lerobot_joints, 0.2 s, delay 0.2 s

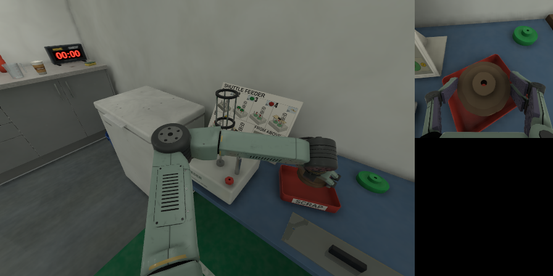R joints 2 98 87 116 116 67 -62, 508 -524 54, 28 -58 -76, -90 -44 0, 98. Torso joints 621. Base. Camera 239 -27 515, 76 -25 -59, -31 -95 0
{"j1.pos": 2.1, "j2.pos": 98.3, "j3.pos": 87.0, "j4.pos": 116.4, "j5.pos": 115.9, "j6.pos": 67.1, "j7.pos": -62.1, "grip.pos": 82, "t1.pos": 620.7, "forward.pos": 0.0, "left.pos": 0.0, "turn_left.pos": 0.0}

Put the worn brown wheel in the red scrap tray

{"j1.pos": 2.9, "j2.pos": 94.1, "j3.pos": 93.0, "j4.pos": 115.7, "j5.pos": 124.3, "j6.pos": 66.5, "j7.pos": -67.5, "grip.pos": 70, "t1.pos": 620.7, "forward.pos": -0.1, "left.pos": 0.0, "turn_left.pos": 0.0}
